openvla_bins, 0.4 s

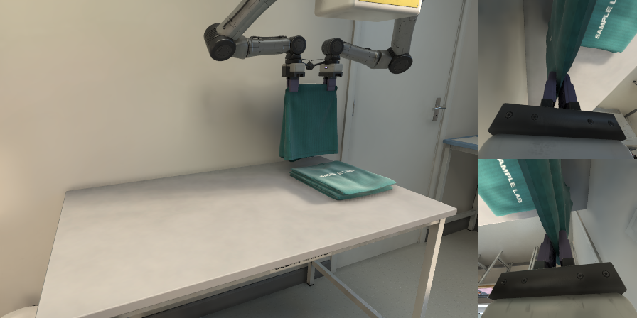R 408 -321 1372, 0 96 28, -43 -26 86, 10. L 226 -296 1287, 0 96 28, 43 25 -86, 9. Base. Camera 449, 0 -96 -28

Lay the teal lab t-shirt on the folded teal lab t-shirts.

134 137 135 128 125 127 14 135 138 132 128 126 128 18 128 128 128
